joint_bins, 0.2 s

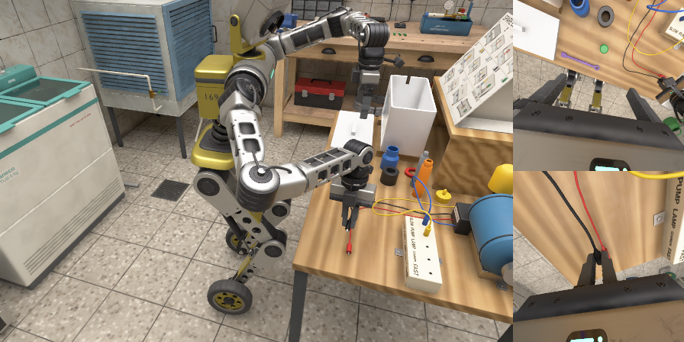R joints 49 70 -59 117 -113 93 -30, 375 -346 70, 4 -15 -99, 95 -29 9, 12. L joints 112 4 -91 83 -68 94 -101, 400 -52 286, 0 0 -100, 0 -100 0, 110. Torso joints 343. Base. Camera 233 -1038 727, -14 80 -59, 99 16 -1

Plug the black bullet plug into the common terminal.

126 145 146 104 162 90 107 1 128 128 128 128 128 128 128 255 128 128 128 128
